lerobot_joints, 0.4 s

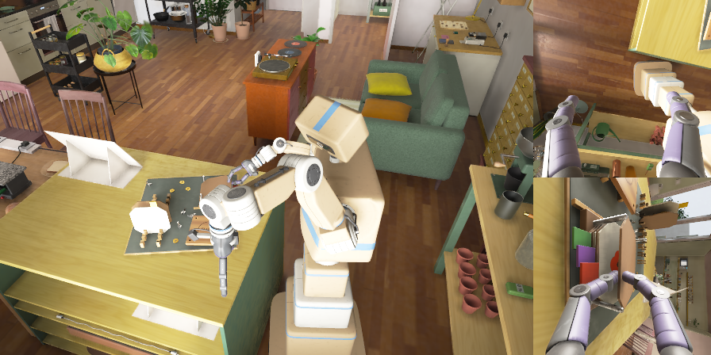R joints -9 40 16 102 -48 -6 50, 455 -372 84, 79 42 -44, 46 4 88, 0, tips 0 -10 146, 0 6 146. L joints 158 1 126 77 84 72 -58, 338 424 443, 0 0 -100, 0 -100 0, 126, tips 0 75 146, 0 -74 147. Torso joints 575. Base. Camera 196 1024 1241, 4 -78 -63, -100 -4 -1
{"right_j1.pos": -8.7, "right_j2.pos": 39.6, "right_j3.pos": 16.2, "right_j4.pos": 102.4, "right_j5.pos": -47.7, "right_j6.pos": -6.4, "right_j7.pos": 49.9, "right_grip.pos": 0, "right_thumb_x.pos": 0.0, "right_thumb_y.pos": -9.7, "right_thumb_z.pos": 146.1, "right_index_x.pos": 0.0, "right_index_y.pos": 6.3, "right_index_z.pos": 146.0, "left_j1.pos": 157.6, "left_j2.pos": 1.2, "left_j3.pos": 126.2, "left_j4.pos": 77.0, "left_j5.pos": 84.1, "left_j6.pos": 72.3, "left_j7.pos": -57.9, "left_grip.pos": 100, "left_thumb_x.pos": 0.0, "left_thumb_y.pos": 74.5, "left_thumb_z.pos": 146.0, "left_index_x.pos": 0.0, "left_index_y.pos": -74.1, "left_index_z.pos": 146.5, "t1.pos": 574.7, "forward.pos": 0.0, "left.pos": 0.0, "turn_left.pos": 0.0}

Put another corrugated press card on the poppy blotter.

{"right_j1.pos": -9.0, "right_j2.pos": 38.9, "right_j3.pos": 15.5, "right_j4.pos": 100.9, "right_j5.pos": -46.9, "right_j6.pos": -5.8, "right_j7.pos": 48.0, "right_grip.pos": 0, "right_thumb_x.pos": 0.0, "right_thumb_y.pos": -5.0, "right_thumb_z.pos": 144.3, "right_index_x.pos": 0.0, "right_index_y.pos": 0.5, "right_index_z.pos": 144.1, "left_j1.pos": 157.6, "left_j2.pos": 1.2, "left_j3.pos": 126.3, "left_j4.pos": 77.0, "left_j5.pos": 84.1, "left_j6.pos": 72.3, "left_j7.pos": -57.8, "left_grip.pos": 100, "left_thumb_x.pos": 0.0, "left_thumb_y.pos": 74.5, "left_thumb_z.pos": 146.0, "left_index_x.pos": 0.0, "left_index_y.pos": -74.1, "left_index_z.pos": 146.5, "t1.pos": 574.7, "forward.pos": 0.0, "left.pos": -0.1, "turn_left.pos": 0.0}
